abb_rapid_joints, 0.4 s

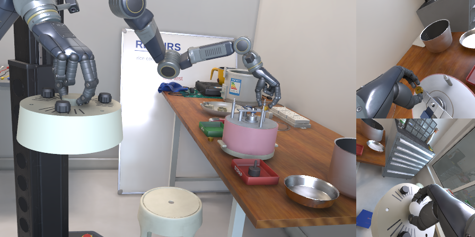R joints 69 42 -54 127 46 -103 12, 408 -268 306, 0 0 -100, 99 15 0, 32, tips 14 23 124, 23 69 125, 6 71 125, -10 43 56, -22 42 51. L joints 72 47 -51 78 32 -71 7, 511 528 194, 0 0 -100, -90 -43 0, 21, tips 16 -29 124, 24 -65 125, 7 -65 125, -10 -40 58, -22 -40 53. Torso joints 639. Base. Camera 927 -674 460, -53 80 -28, 81 58 9
T_ROB_R: MoveAbsJ [68.8,42.4,-54.1,126.6,46.0,-103.3,11.7], vmax, fine, tool0;
T_ROB_R: g_MoveTo 31.7;
T_ROB_R: Set_thumb [14.1,23.4,123.9];
T_ROB_R: Set_index [23.4,69.3,125.2];
T_ROB_R: Set_middle [5.9,70.9,124.9];
T_ROB_R: Set_ring [-10.0,43.0,55.7];
T_ROB_R: Set_little [-21.8,41.6,50.9];
T_ROB_L: MoveAbsJ [71.9,46.8,-51.3,78.2,32.3,-71.1,6.9], vmax, fine, tool0;
T_ROB_L: g_MoveTo 21.2;
T_ROB_L: Set_thumb [15.7,-28.8,124.4];
T_ROB_L: Set_index [23.9,-65.3,124.9];
T_ROB_L: Set_middle [6.5,-64.7,125.0];
T_ROB_L: Set_ring [-9.9,-40.3,58.1];
T_ROB_L: Set_little [-21.5,-39.8,52.7];
Set_torso [638.5];
Set_base [0.0,0.0,0.0];

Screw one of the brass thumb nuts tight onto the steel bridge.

T_ROB_R: MoveAbsJ [68.6,42.7,-53.9,126.7,46.3,-103.6,12.0], vmax, fine, tool0;
T_ROB_R: g_MoveTo 16.6;
T_ROB_R: Set_thumb [16.4,50.3,115.0];
T_ROB_R: Set_index [22.1,56.7,122.2];
T_ROB_R: Set_middle [6.1,57.6,120.1];
T_ROB_R: Set_ring [-10.4,42.6,55.7];
T_ROB_R: Set_little [-21.1,40.7,51.6];
T_ROB_L: MoveAbsJ [59.1,46.7,-49.3,76.4,3.8,-87.2,55.6], vmax, fine, tool0;
T_ROB_L: g_MoveTo 22.5;
T_ROB_L: Set_thumb [14.7,-27.9,124.4];
T_ROB_L: Set_index [23.9,-64.9,124.9];
T_ROB_L: Set_middle [6.5,-65.7,124.9];
T_ROB_L: Set_ring [-9.9,-40.2,63.2];
T_ROB_L: Set_little [-21.6,-38.7,59.4];
Set_torso [637.5];
Set_base [-0.1,0.0,0.0];
